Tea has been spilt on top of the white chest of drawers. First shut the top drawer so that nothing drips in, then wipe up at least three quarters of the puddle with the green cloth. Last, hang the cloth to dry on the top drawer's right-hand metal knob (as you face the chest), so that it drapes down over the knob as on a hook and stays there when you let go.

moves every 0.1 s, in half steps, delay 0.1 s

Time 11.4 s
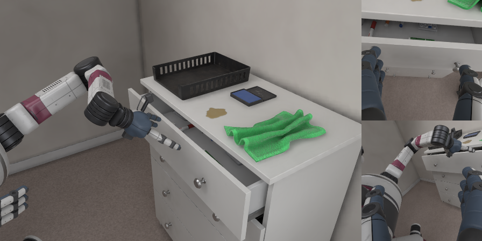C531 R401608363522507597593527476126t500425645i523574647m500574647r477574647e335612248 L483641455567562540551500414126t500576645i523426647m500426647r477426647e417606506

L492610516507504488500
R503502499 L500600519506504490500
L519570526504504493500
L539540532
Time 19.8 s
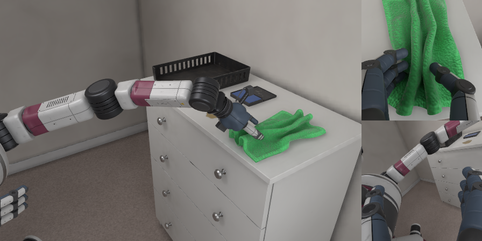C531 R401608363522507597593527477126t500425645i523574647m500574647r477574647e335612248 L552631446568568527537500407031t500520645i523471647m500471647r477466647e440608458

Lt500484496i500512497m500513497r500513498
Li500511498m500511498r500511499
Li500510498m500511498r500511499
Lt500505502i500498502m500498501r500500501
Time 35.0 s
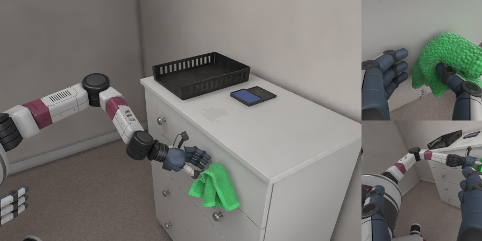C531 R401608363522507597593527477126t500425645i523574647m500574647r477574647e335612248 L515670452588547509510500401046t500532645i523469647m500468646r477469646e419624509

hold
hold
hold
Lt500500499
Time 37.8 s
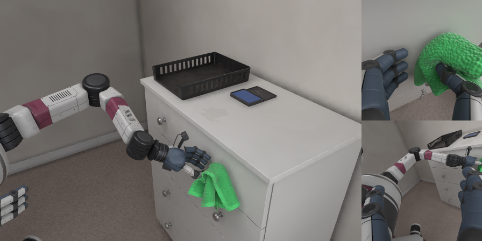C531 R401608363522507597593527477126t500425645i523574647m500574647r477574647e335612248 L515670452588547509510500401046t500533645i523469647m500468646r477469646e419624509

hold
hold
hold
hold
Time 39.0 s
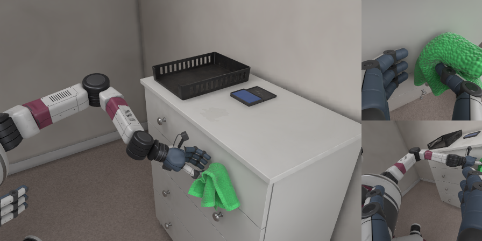C531 R401608363522507597593527477126t500425645i523574647m500574647r477574647e335612248 L515670452588547509510500401046t500533645i523469647m500468646r477469646e419624509

L463498510
L457494504500498504500e481506519
L447480490500498512500
L440464479498496518500
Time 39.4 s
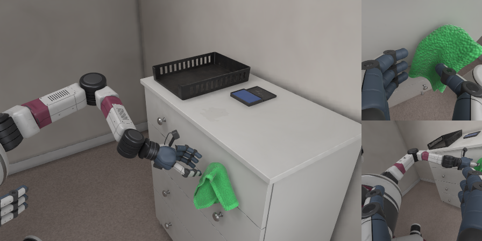C531 R401608363522507597593528477126t500425645i523574647m500574647r477574647e335612248 L504669453586550510511500401046t500533644i523469647m500468646r477469646e414624514

L435448468497494519500t500500501
L433446464498494522500
L437450465497494524500
L445456467498494522500
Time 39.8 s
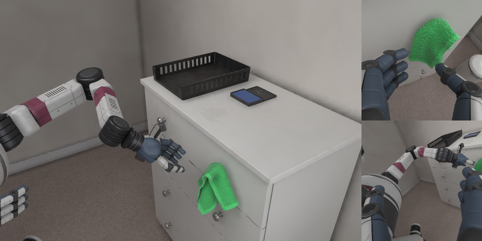C531 R401608363522507597593527477126t500425645i523574647m500574647r477574647e335612248 L492659447578561511515500401046t500533645i523469647m500468646r477469646e414619513

L457464475499496516500
L470476483500498512500
L486488491
hold
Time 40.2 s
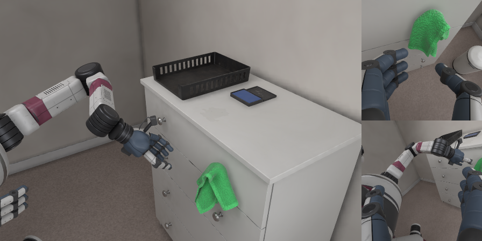C531 R401608363522507597593527477126t500425645i523574647m500574647r477574647e335612248 L483653443571569513517500401046t500533645i523469647m500468646r477469646e415613510

L500500500
hold
hold
hold
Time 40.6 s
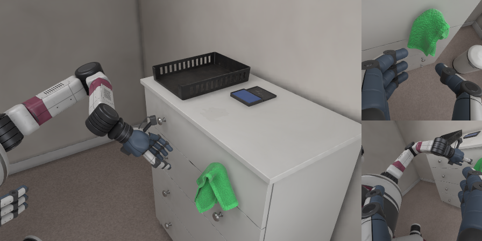C531 R401608363522507597593527477126t500425645i523574647m500574647r477574647e335612248 L483653442571569513517501401046t500533645i523469647m500468646r477469646e416612510

hold
hold
hold
hold
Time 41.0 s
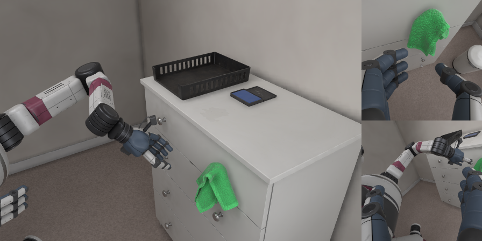C531 R401608363522507597593527477126t500425645i523574647m500574647r477574647e335612248 L483653442571569513517501401046t500533645i523469647m500468646r477469646e416612510

hold
hold
hold
hold
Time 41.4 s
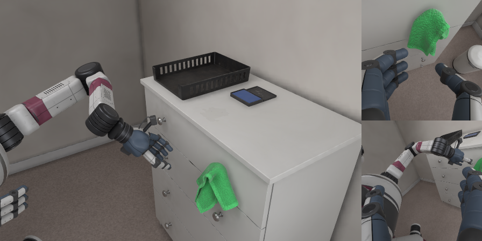C531 R401608363522507597593527477126t500425645i523574647m500574647r477574647e335612248 L483653442571569513517501401046t500533645i523469647m500468646r477469646e416612510

hold
hold
hold
hold
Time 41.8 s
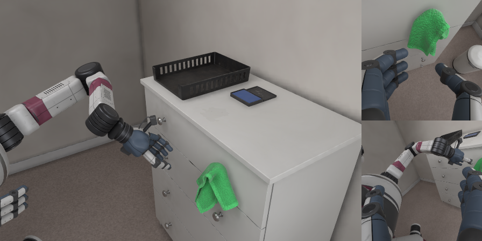C531 R401608363522507597593527477126t500425645i523574647m500574647r477574647e335612248 L483653442571569513517501401046t500533645i523469647m500468646r477469646e416612510

hold
hold
hold
hold
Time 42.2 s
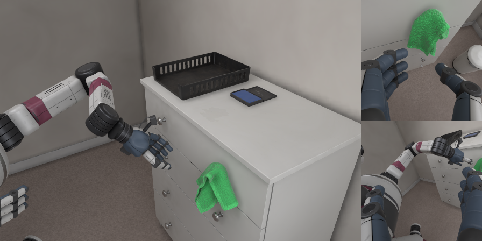C531 R401608363522507597593527477126t500425645i523574647m500574647r477574647e335612248 L483653442571569513517501401046t500533645i523469647m500468646r477469646e416612510

hold
hold
hold
hold
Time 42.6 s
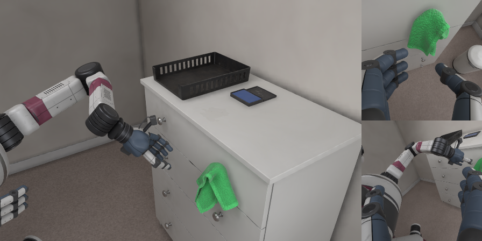C531 R401608363522507597593527477126t500425645i523574647m500574647r477574647e335612248 L483653442571569513517501401046t500533645i523469647m500468646r477469646e416612510

done
